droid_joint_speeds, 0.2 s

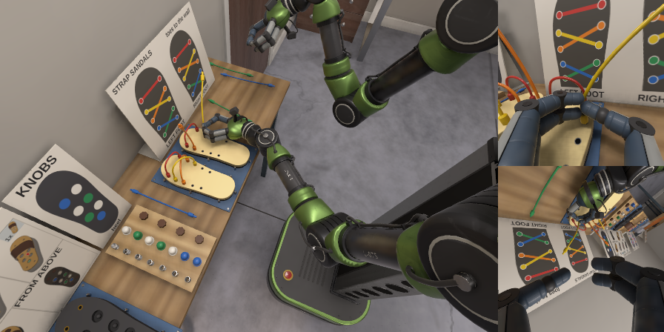R joints 29 13 129 28 -99 -117, 542 -282 1086, 44 72 -54, -64 67 37, 26, tips 0 -22 129, 12 21 131, -12 21 131. L joints -45 11 75 -73 -23 161, 630 -93 882, 95 30 -9, 28 -94 -19, 0, tips 0 8 130, 12 -5 131, -12 -6 132. Torso joints 597. Base. Camera 304 363 1586, 16 -46 -87, -93 -37 3

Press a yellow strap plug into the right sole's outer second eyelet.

[0.00, 0.00, -0.01, 0.00, 0.00, 0.00, 0.79, 0.000, 0.000, 0.000, 0.000, 0.000, 0.000, 0.000, 0.000, 0.000, 0.00, 0.01, -0.07, -0.13, 0.01, 0.14, 1.00, 0.000, 0.000, 0.000, 0.000, 0.000, 0.000, 0.000, 0.000, 0.000, -0.001, 0.000, 0.000, 0.00]
